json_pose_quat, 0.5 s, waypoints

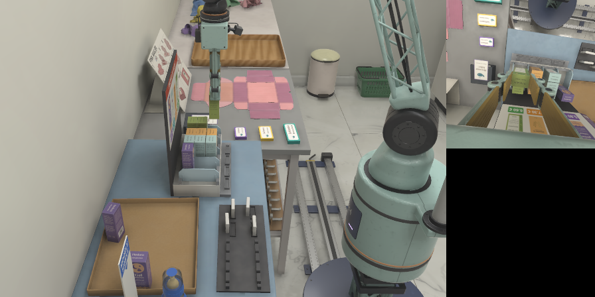R 595 -249 254, 0 0 -100, 1 100 0, 44. Camera 556 1067 914, 1 -83 -56, -100 -1 0
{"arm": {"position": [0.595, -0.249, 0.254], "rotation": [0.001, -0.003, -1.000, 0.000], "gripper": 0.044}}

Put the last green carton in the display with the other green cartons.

{"arm": {"position": [0.601, -0.249, 0.188], "rotation": [0.000, -0.003, -1.000, -0.001], "gripper": 0.041}}
